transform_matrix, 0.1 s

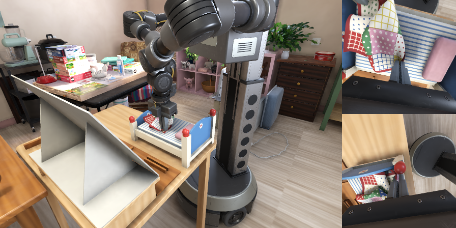R 363 60 93, 5 3 -100, -85 -52 -5, 3. L 417 207 89, -7 -8 -99, -51 86 -4, 3. Base. Camera 610 848 491, -29 -84 -46, -94 34 -3
right matrix: 0.516 -0.855 0.048 0.363 -0.856 -0.516 0.027 0.060 0.002 -0.055 -0.998 0.093; gripper: 0.003
left matrix: -0.856 -0.513 -0.067 0.417 -0.508 0.857 -0.083 0.207 0.099 -0.037 -0.994 0.089; gripper: 0.003
base: 0.000 0.000 0.000

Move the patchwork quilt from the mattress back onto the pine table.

right matrix: 0.517 -0.855 0.048 0.363 -0.856 -0.516 0.026 0.061 0.003 -0.055 -0.998 0.124; gripper: 0.001
left matrix: -0.856 -0.513 -0.068 0.417 -0.507 0.858 -0.082 0.207 0.101 -0.036 -0.994 0.119; gripper: 0.005
base: 0.000 0.000 -0.001
